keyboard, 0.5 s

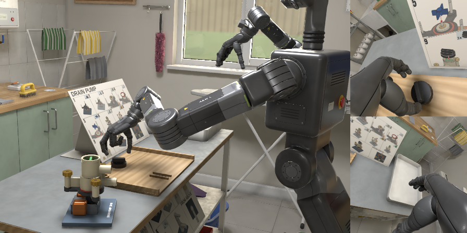R 236 170 1682, 0 100 0, -79 0 61, 96, tips 15 -12 123, 21 106 124, 4 106 125, -13 107 122, -28 104 102. L -192 470 1406, 0 100 0, 96 0 28, 66, tips 15 -6 125, 24 -87 126, 6 -87 125, -10 -40 66, -22 -40 59. Base. Camera 539, 1 23 97, 100 -4 0

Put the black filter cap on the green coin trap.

L> d2 f32 w2 x1
